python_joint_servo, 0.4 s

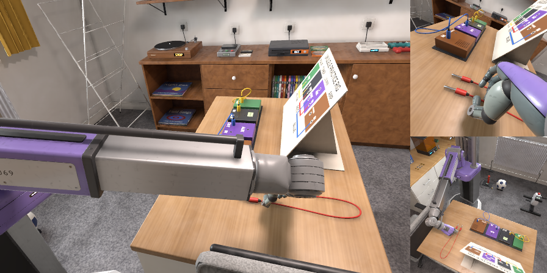R joints -24 80 244 41 -85 -69, 616 395 34, -33 -2 -95, -8 100 0, 7, tips 18 29 104, 18 67 105, 6 36 87, -9 31 78, -19 32 71. Torso joints 660. Base. Camera 718 -96 550, -40 74 -54, 90 43 -9
arm.servo_j([-0.416, 1.404, 0.244, 0.718, -1.489, -1.212])
arm.gripper.move(0.007)
arm.move_thumb(0.018, 0.029, 0.104)
arm.move_index(0.018, 0.067, 0.105)
arm.move_middle(0.006, 0.036, 0.087)
arm.move_ring(-0.009, 0.031, 0.078)
arm.move_little(-0.019, 0.032, 0.071)
torso.move(0.660)
base.move(0.000, 0.000, 0.000)

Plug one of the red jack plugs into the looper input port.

arm.servo_j([-0.422, 1.399, 0.235, 0.719, -1.481, -1.212])
arm.gripper.move(0.008)
arm.move_little(-0.018, 0.032, 0.071)
